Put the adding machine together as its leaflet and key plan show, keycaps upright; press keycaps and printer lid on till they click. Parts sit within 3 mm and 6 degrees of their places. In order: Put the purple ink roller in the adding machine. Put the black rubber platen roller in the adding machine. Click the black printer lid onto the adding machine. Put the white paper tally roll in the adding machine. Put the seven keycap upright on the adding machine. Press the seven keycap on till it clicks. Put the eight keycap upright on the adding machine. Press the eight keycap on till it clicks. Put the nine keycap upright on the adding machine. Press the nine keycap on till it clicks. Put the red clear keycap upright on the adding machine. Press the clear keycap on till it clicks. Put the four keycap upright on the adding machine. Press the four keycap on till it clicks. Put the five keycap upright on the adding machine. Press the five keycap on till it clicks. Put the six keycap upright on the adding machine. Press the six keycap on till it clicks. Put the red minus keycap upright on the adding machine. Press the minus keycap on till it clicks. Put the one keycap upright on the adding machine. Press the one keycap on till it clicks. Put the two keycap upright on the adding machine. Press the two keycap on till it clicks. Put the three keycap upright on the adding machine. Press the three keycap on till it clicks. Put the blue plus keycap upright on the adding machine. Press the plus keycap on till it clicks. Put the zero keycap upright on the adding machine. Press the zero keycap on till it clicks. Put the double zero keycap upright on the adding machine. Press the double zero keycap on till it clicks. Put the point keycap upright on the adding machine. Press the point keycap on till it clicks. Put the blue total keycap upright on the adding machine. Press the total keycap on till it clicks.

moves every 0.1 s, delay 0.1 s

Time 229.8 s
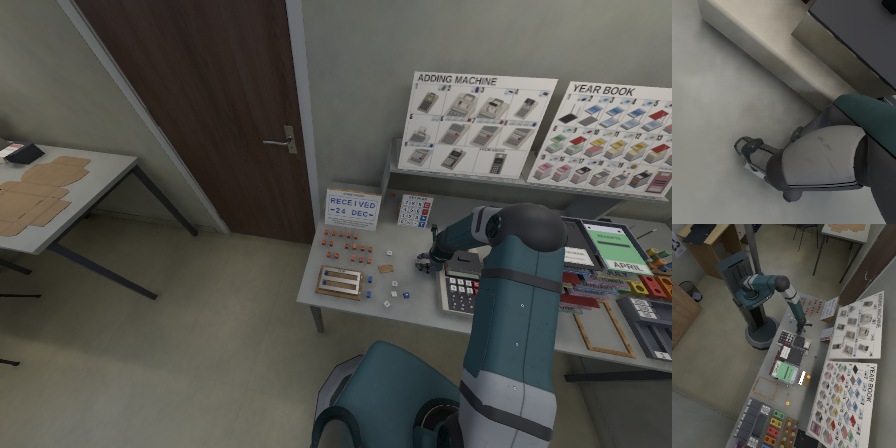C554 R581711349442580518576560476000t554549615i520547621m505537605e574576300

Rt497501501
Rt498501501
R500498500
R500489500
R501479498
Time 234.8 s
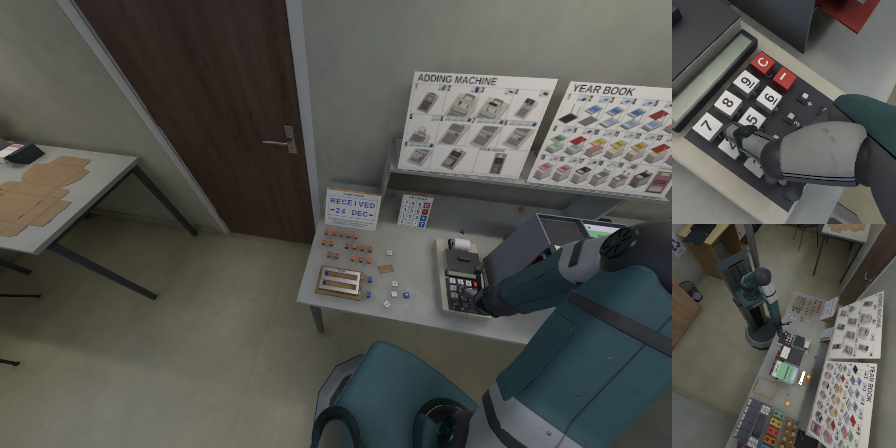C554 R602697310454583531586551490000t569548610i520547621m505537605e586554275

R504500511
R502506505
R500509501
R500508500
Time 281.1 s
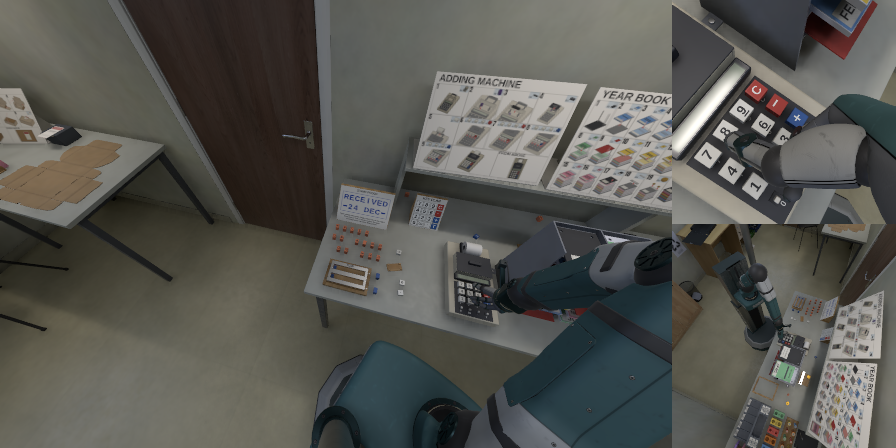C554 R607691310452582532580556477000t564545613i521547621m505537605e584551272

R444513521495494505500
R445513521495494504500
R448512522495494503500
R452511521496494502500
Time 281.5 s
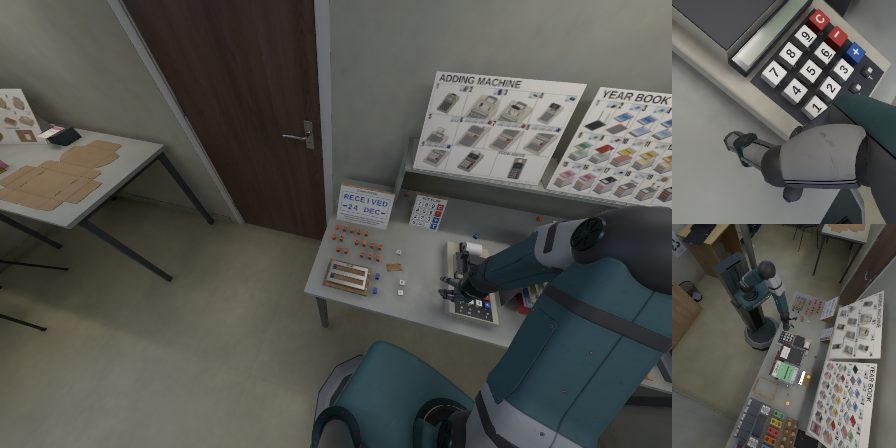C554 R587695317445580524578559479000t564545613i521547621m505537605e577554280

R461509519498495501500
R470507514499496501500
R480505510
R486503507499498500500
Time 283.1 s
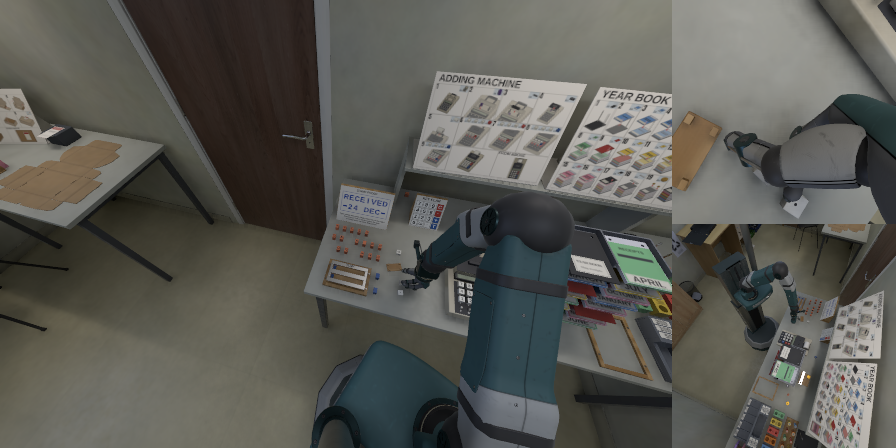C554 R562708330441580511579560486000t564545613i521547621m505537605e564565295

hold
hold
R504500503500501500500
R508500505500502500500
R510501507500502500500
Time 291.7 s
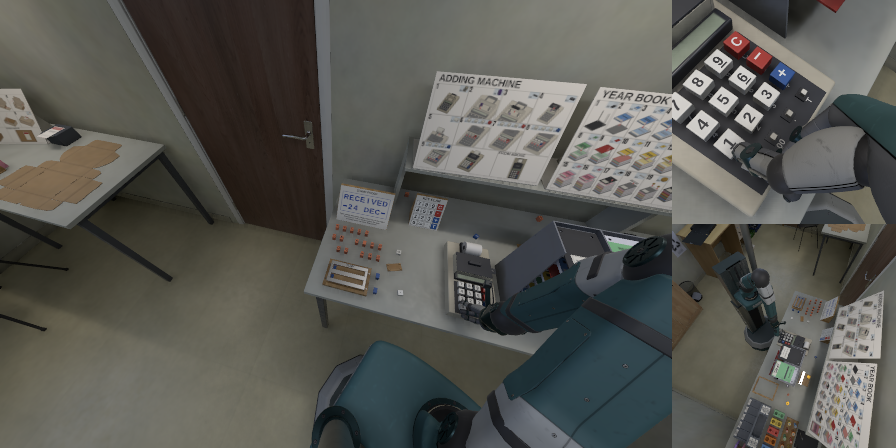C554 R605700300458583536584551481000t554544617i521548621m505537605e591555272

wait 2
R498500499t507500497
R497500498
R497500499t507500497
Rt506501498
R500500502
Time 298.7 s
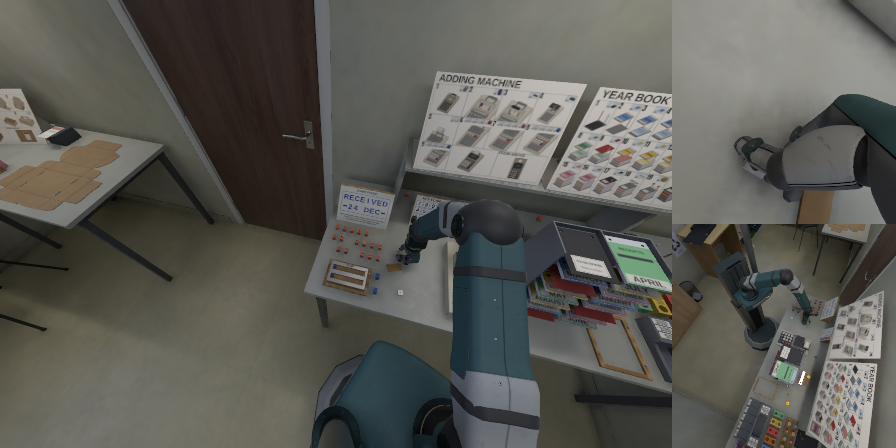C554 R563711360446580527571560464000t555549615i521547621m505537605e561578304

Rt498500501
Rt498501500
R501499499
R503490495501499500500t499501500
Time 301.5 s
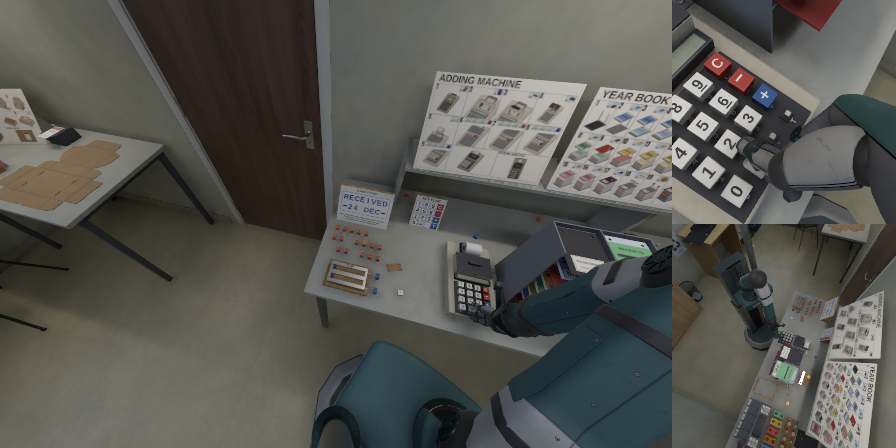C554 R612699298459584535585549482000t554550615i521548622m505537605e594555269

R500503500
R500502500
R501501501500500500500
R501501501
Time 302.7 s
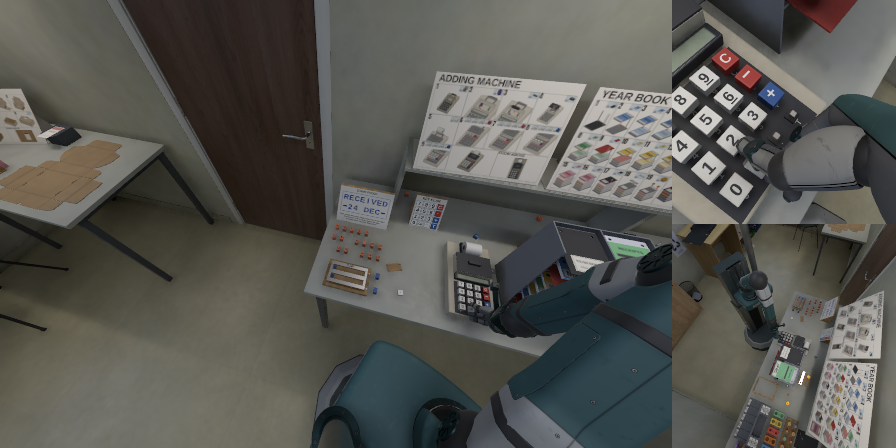C554 R612700298459585533587548485000t554550615i521548621m505537605e594556270

hold
hold
hold
hold
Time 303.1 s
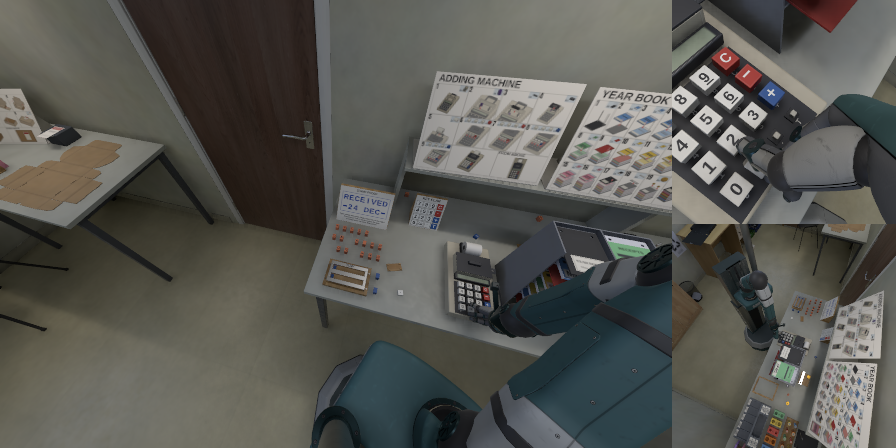C554 R612700298458585533586548485000t554550615i521548621m505537605e594556270

Rt502496501
hold
Rt502496501
Rt501496501
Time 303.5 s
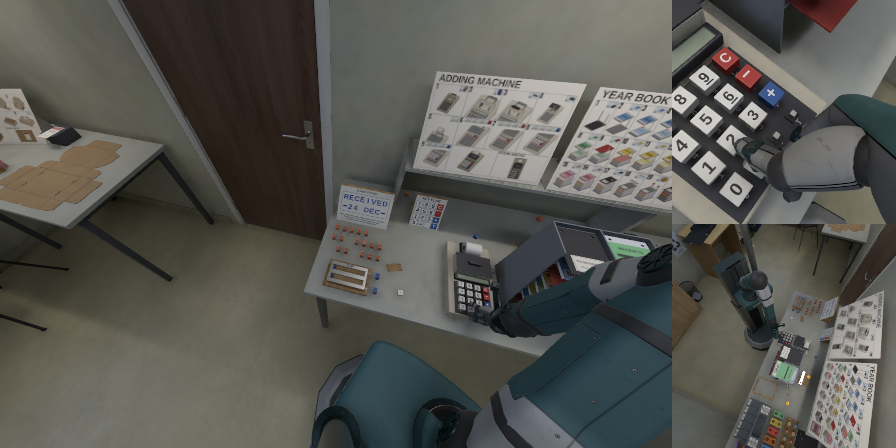C554 R612700298458585533586548485000t556547615i521548621m505537605e594556270

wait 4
Rt500501500
hold
hold
R500491500t507500497
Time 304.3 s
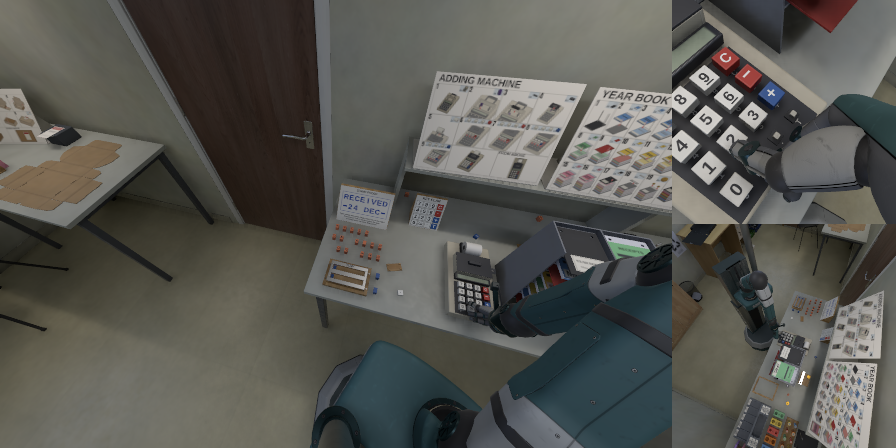C554 R612700298458585533586548485000t556545616i521548621m505537605e594556270

R501483502t507500497
R504483507t507500497
R506490512500499500500
R505499511
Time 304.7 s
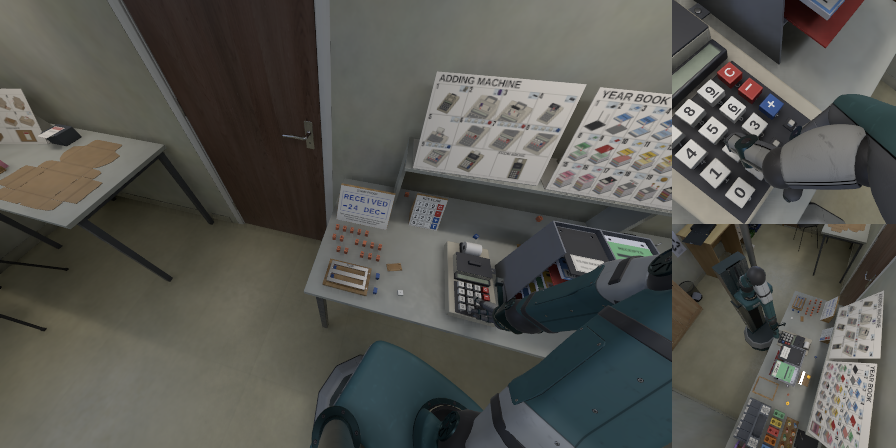C554 R613694300458585533586548486000t564545613i521548621m505537605e591552267

R503506506500499500500
R500509501
R500509501
R500507501
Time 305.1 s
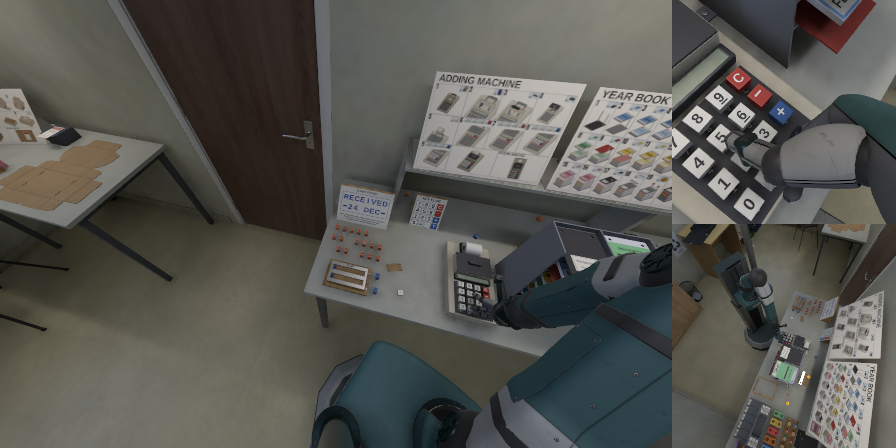C554 R614697302458585532587548486000t564545613i521546621m505537605e592554269

R500507500
R499508499
R498508499
hold
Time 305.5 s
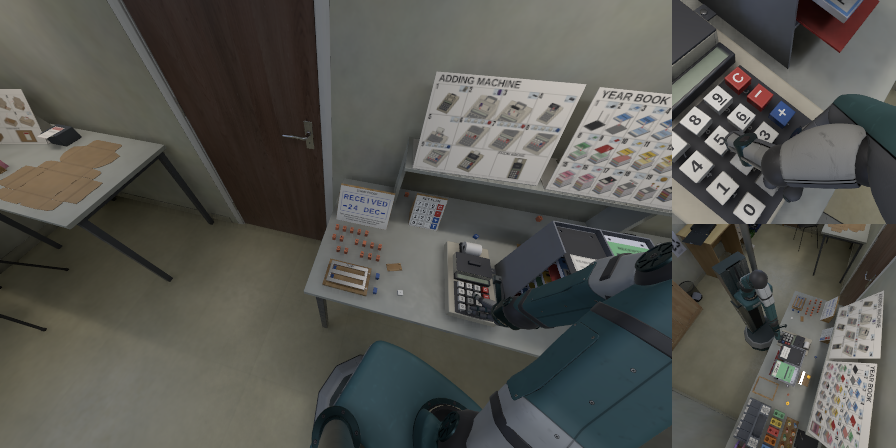C554 R615699302458585533587548486000t564545613i520541618m505537605e594556270

R497506499
hold
hold
R493492500499500501500
R486480502498500503500
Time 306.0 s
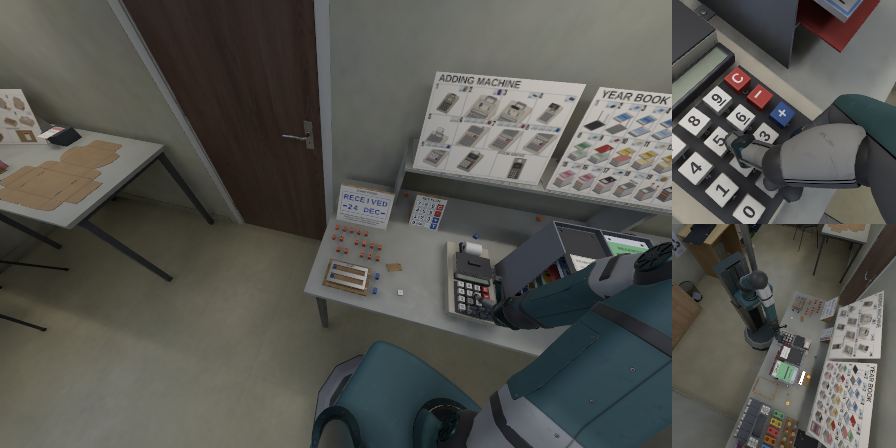C554 R614698302458585532586548486000t564545613i520543619m505537605e593555270

R469476509497500506500
R452481515495500509500
R441495518493501509500
R439506519493502509500
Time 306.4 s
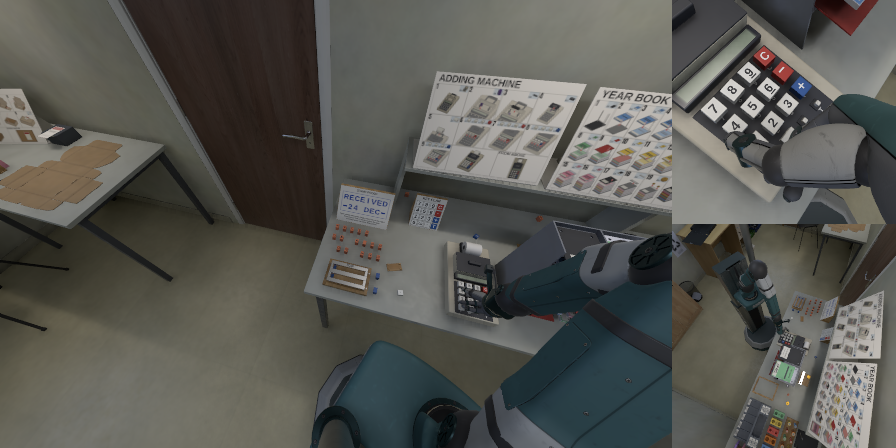C554 R600690306451582528582555483000t564545613i521547621m505537605e584549269

R440513518493501507500
R443514517493500505500
R451513512495500503500
R461511507496499502500
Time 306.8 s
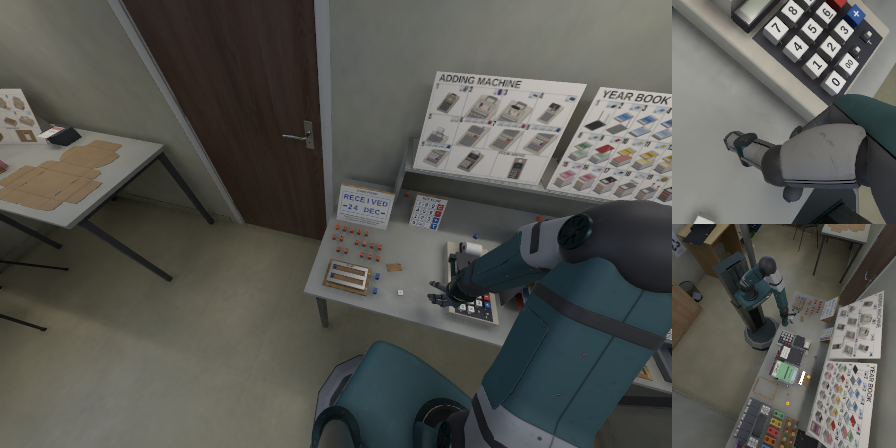C554 R574696313444580521576560476000t564545613i521547621m505537605e571552281

R473508504
R483505502
R491502501
hold
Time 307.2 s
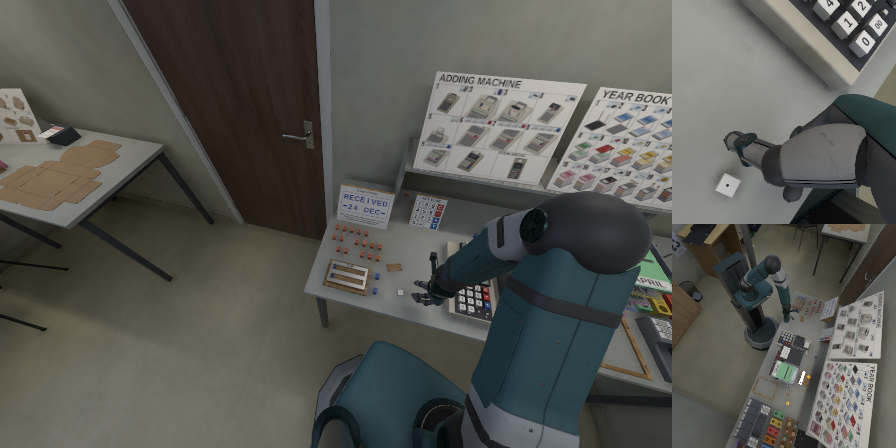C554 R566698314443580519576560476000t564545613i521547621m505537605e566554285

hold
hold
R490508503499496500500
R481516505499493500500
R479523505500493500500
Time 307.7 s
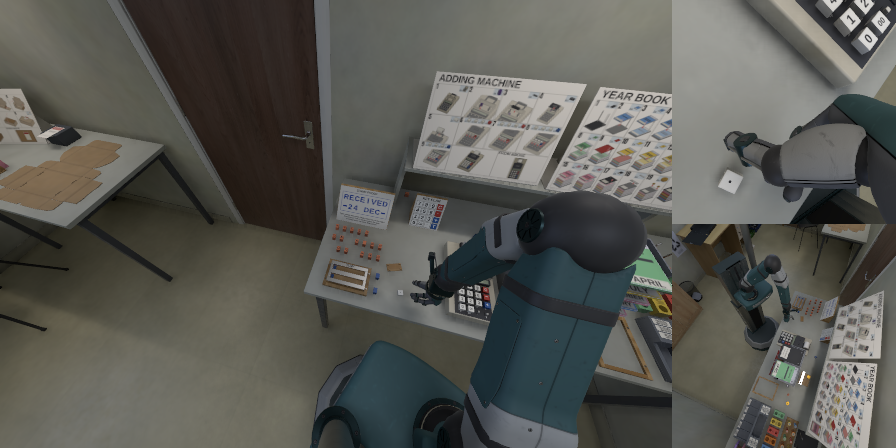C554 R564699315442580517576560477000t564545613i521547621m505537605e565555286

R485525503500495500500
R493521501
R498515500
R500508500
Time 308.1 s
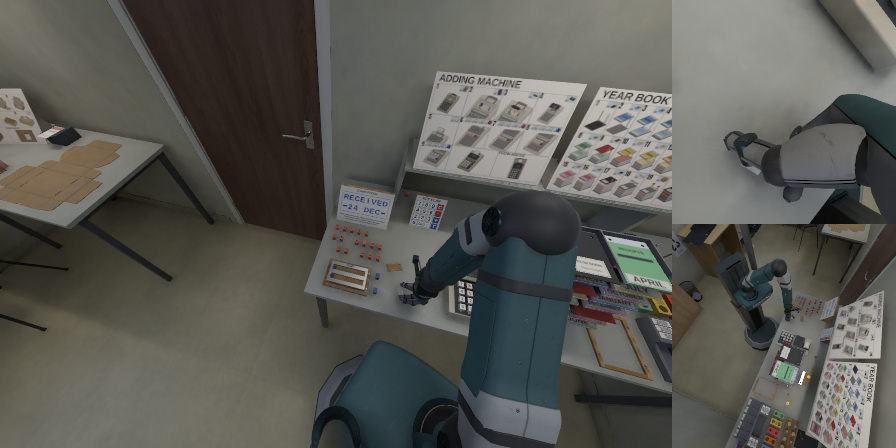C554 R558709316441580512578560483000t564545613i521547621m505537605e562564295

hold
R500500500
hold
Rt496504500
hold
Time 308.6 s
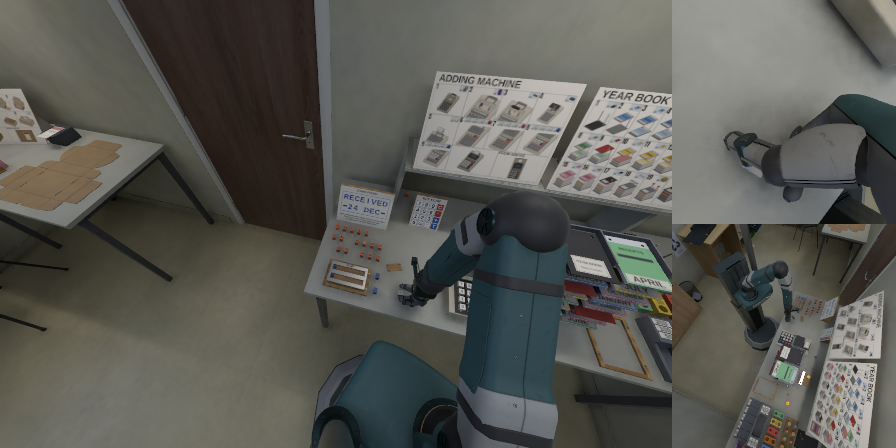C554 R558711316441580513578560483000t564545613i521547621m505537605e562565295

hold
Rt497502500
Rt497501501
hold
Rt498500501
Rt498500501
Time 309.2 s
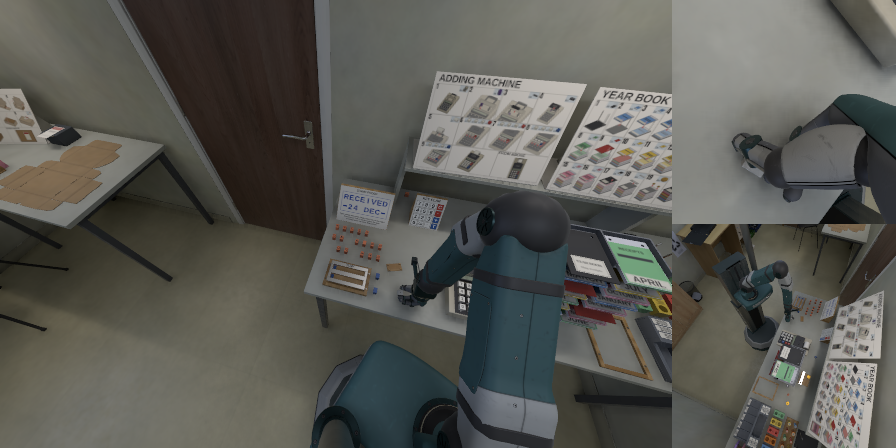C554 R558711316441580513578560483000t558549614i521547621m505537605e562565295

Rt497500501
hold
Rt497500501
hold
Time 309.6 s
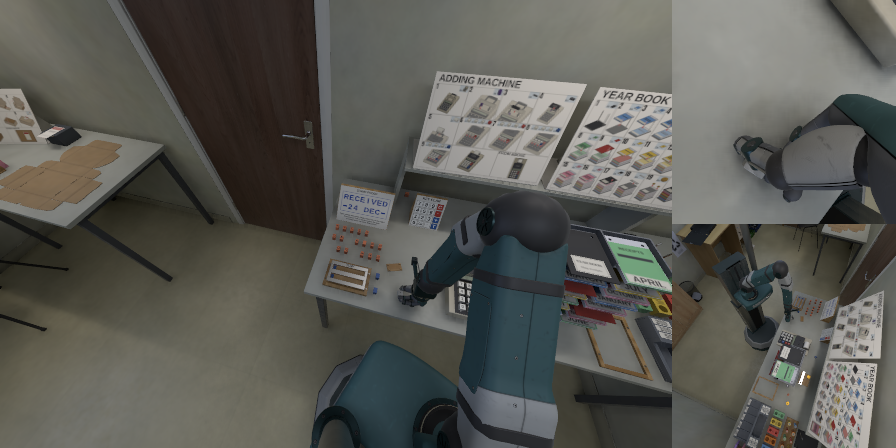C554 R558711316441580513578560483000t556549615i521547621m505537605e562565295

Rt498500501
hold
hold
R501499500
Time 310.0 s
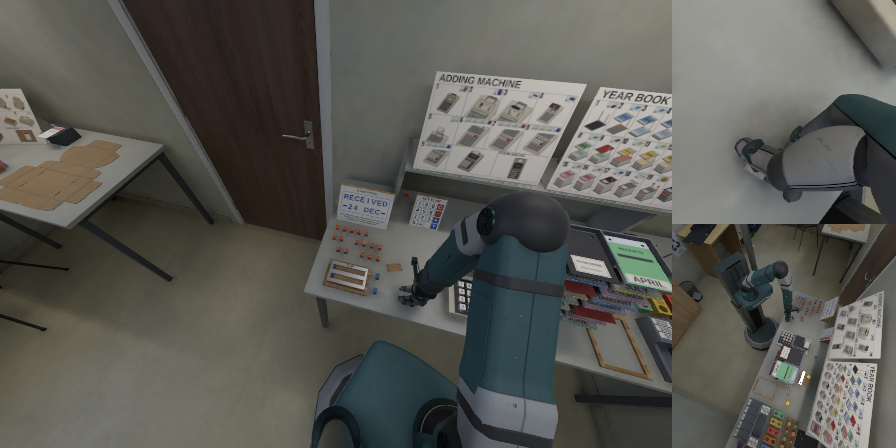C554 R558711316441580513578560483000t554548615i521547621m505537605e562565295

R505490499501500500500
R512481497502501500500
R527475493504503499500
R541475489506505498500
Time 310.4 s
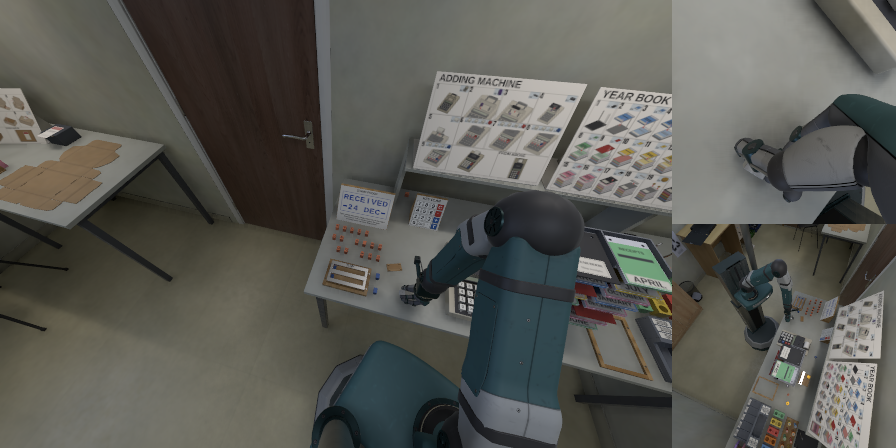C554 R561706315442580515578560483000t554548616i521548621m505537605e566559290

R550478486507506497500
R552482483506507497500
R553486481505508496500
R554489481504508496500
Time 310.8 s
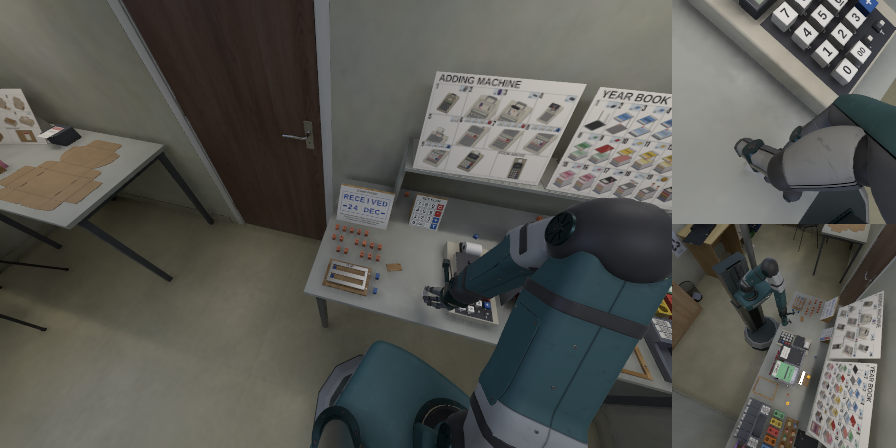C554 R581697310447580527579558481000t554548616i521548621m505537605e577552278

R555490480503507496500
R555492479503506495500
R553495480503505494500
R550499481502503494500
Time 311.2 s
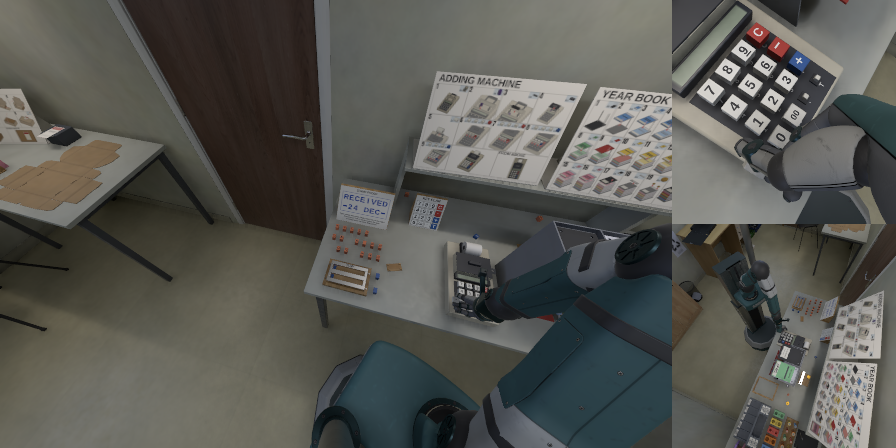C554 R600693303454582535580555476000t554548616i521548621m505537605e584550270

R540506484501499495500
R529512487500496495500
R516515492500496497500
R507513496
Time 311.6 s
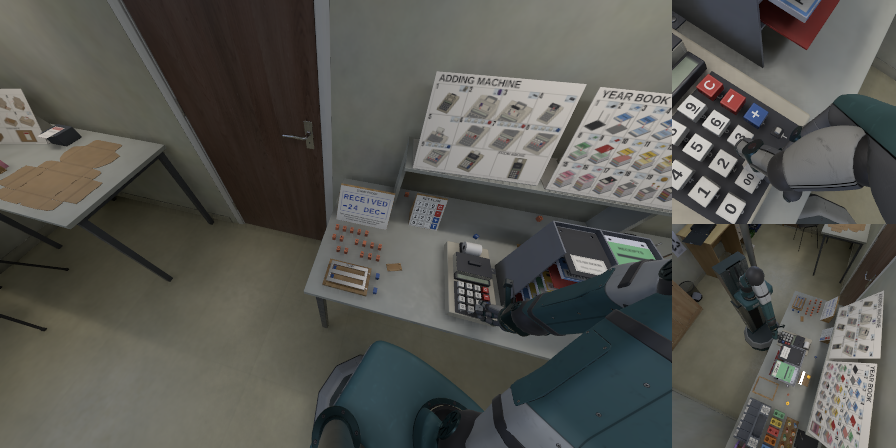C554 R617696297460584536584549478000t554548616i521548621m505537605e595554266

R502508498
hold
hold
R500500499500500500500
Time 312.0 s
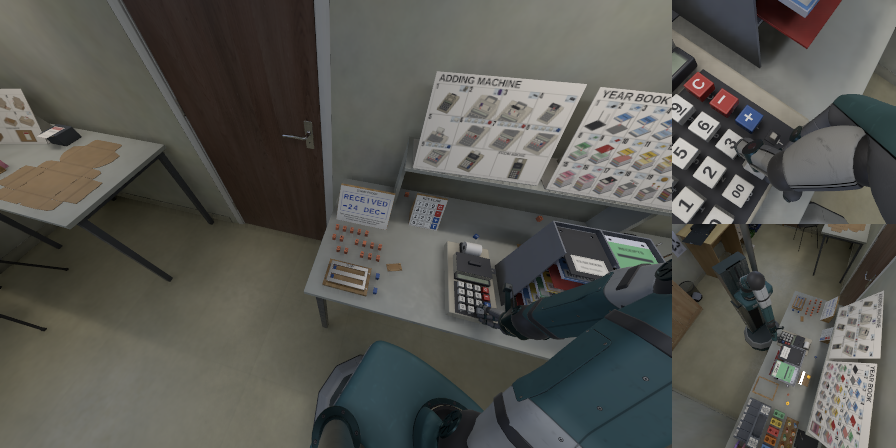C554 R618699296461585536585548479000t554548616i521548621m505537605e596556266

hold
R500500499500498499500
R500501499500497499500
hold
R499502500499499500500
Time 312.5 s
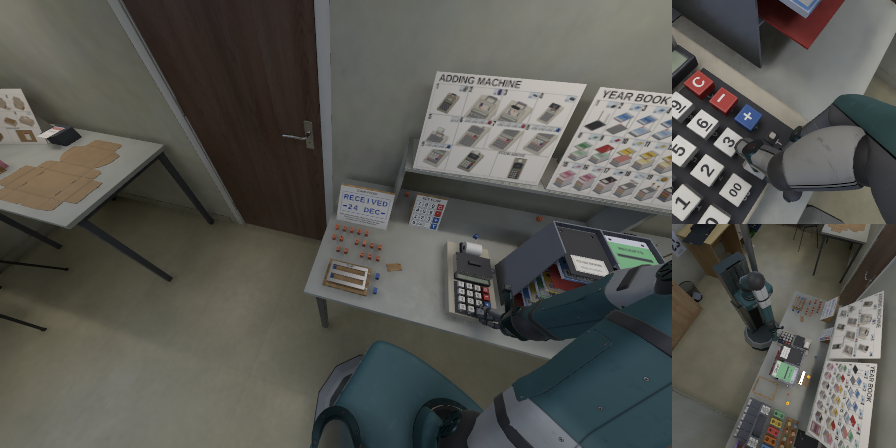C554 R618699296461585535586548481000t554548616i521548621m505537605e597556266

R500502500
R501502501
R502501501500500500500
R501501501
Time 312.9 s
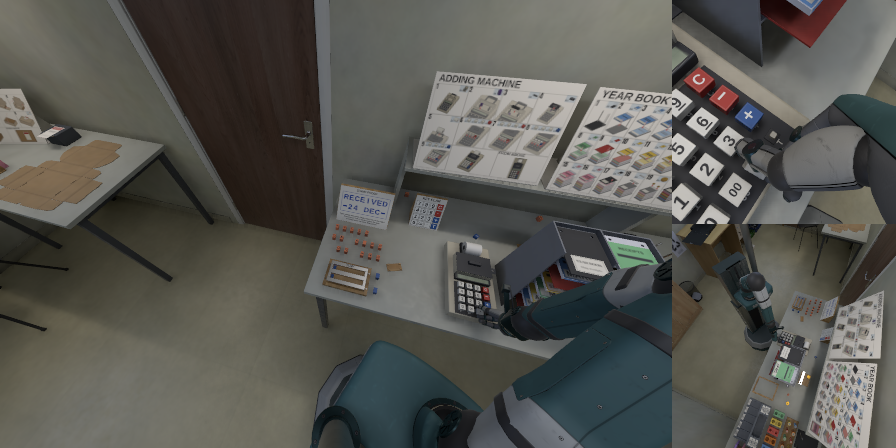C554 R618700296460585534586548481000t554548616i521548621m505537605e597556267

hold
R499501500
hold
hold
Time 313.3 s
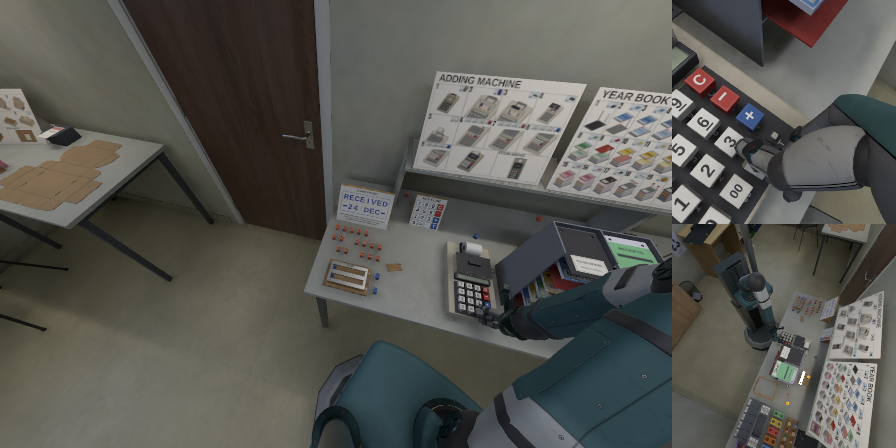C554 R618700296460585534586548481000t554548616i521548622m505537605e597557267

hold
Rt502496501
hold
hold
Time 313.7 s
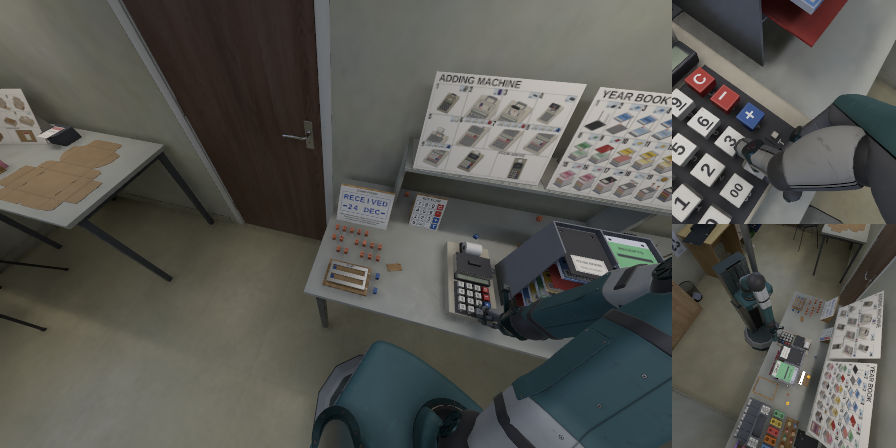C554 R618700296460585534586548481000t556546616i521548622m505537605e597557267

Rt502496501
Rt501497501
Rt500499500
hold
Rt500501500
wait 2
R501491500t507501496
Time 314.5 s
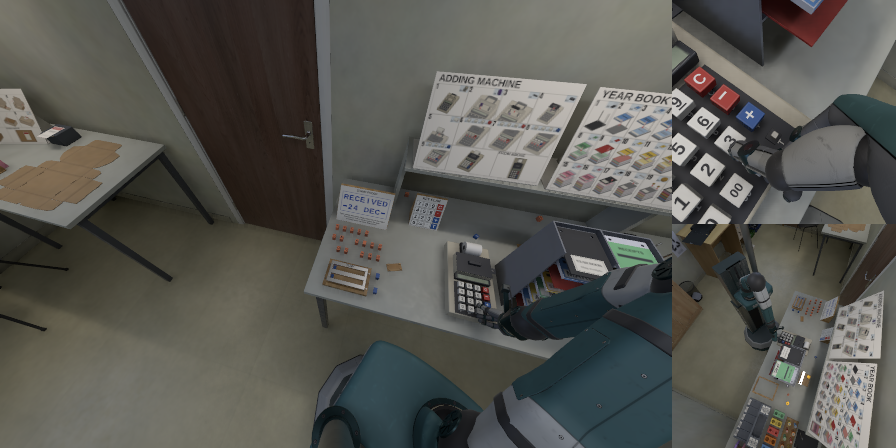C554 R618700296460585534586548481000t557544617i521548622m505537605e597557267

R501483502
R504483507500499500500
R506490512500498500500
R506500511t501500500
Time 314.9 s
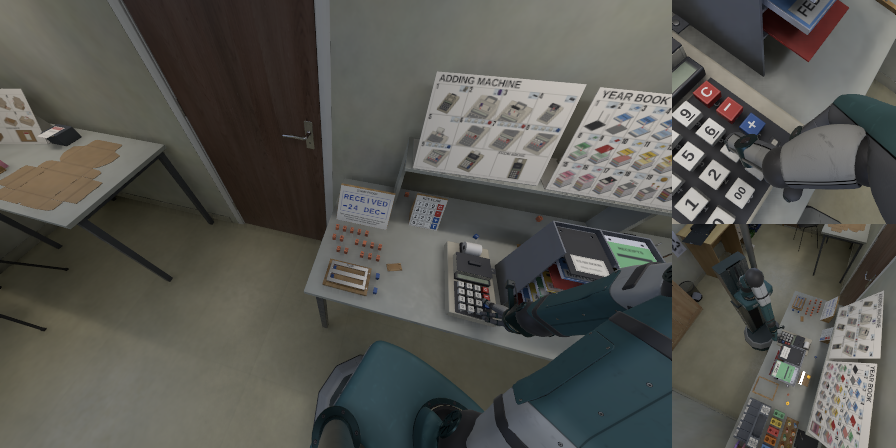C554 R620694298460585533586548482000t564545613i521548622m505537605e594553265

R503506506
R500509502
R500508501
R500507500
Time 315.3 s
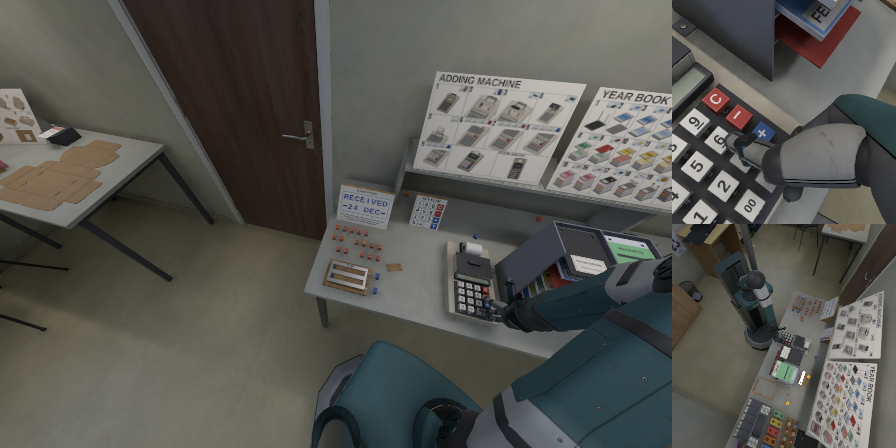C554 R621697300460585533586548483000t564545613i521545620m505537605e596555267

R499507499
R499508499
R498508500
hold
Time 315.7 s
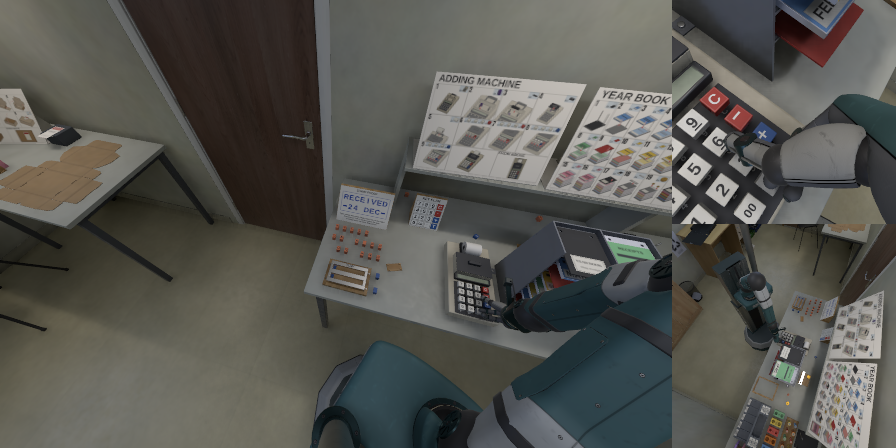C554 R621699300460585534586547483000t564544613i520540617m505537605e597557268

hold
R497505499
hold
R497503499
R497493499
R497481499
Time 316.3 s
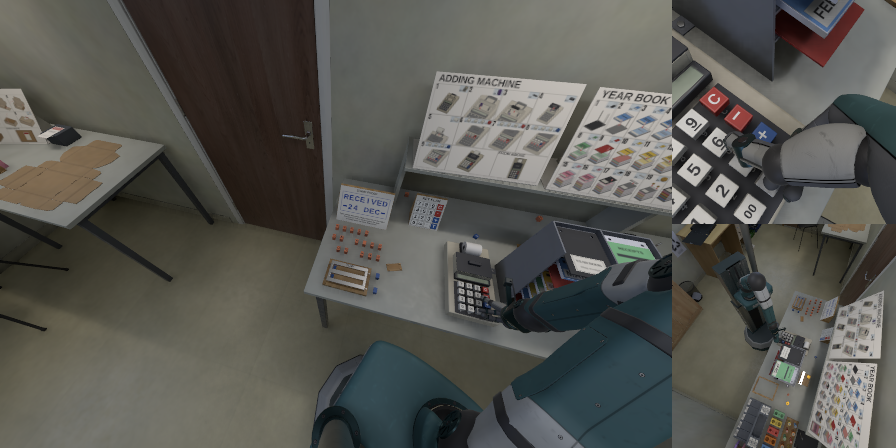C554 R621698300460585533586548483000t564545613i521544619m505537605e596556267

R499469500
R500465500
R500476500
hold
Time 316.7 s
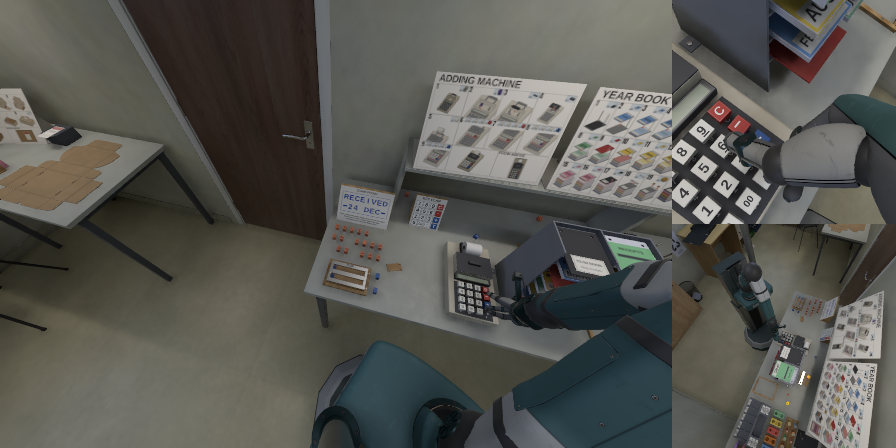C554 R621686300460585534586547483000t564545613i521547621m505537605e589547261

hold
hold
R503496515501495498500t489495505i498507502m500499487
R508491530501490496500t462482511i495524504m501506469
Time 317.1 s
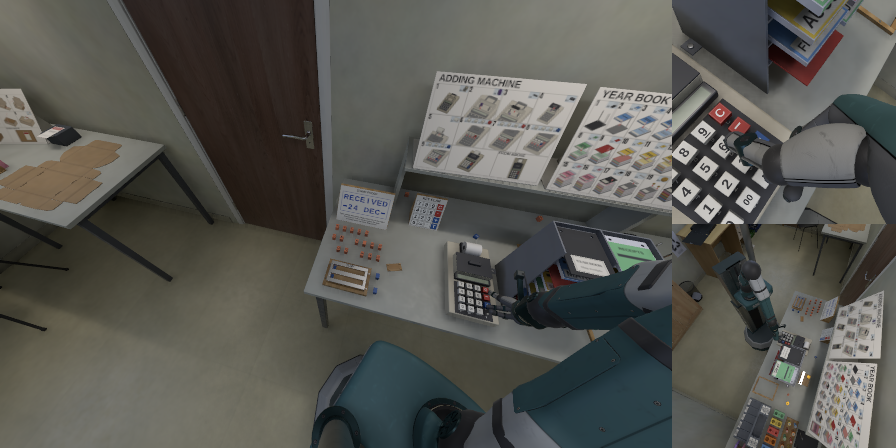C554 R621686300460585533586548483000t564545613i521548621m505537605e588547261

R512487546502485495500t457477511
R514484557502483494500t467482506i496517502
R515483562503482493500
R516483563503482492500t491497499
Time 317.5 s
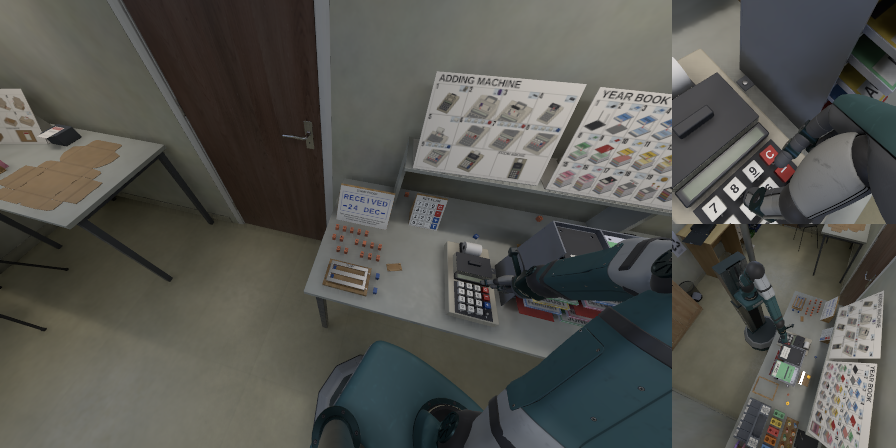C554 R626680320460588526591541504019t522523625i516571625m506543574e587549266

R517486563503483492500
R520489563503483491500
R523494562503484491500
R525499561503484490500
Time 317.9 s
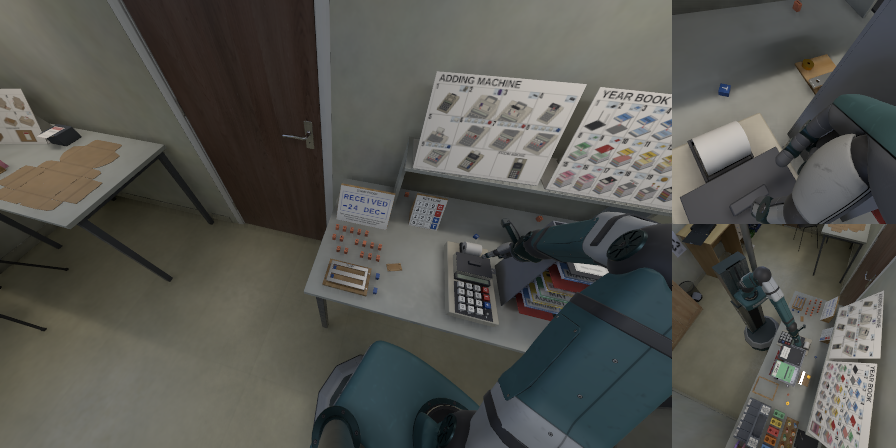C554 R635675345465592519591529528021t515522624i516572625m506543574e588555274

R525510558503484490500
R526521553503485489500
R524534544504487489500
R521542535504489489500
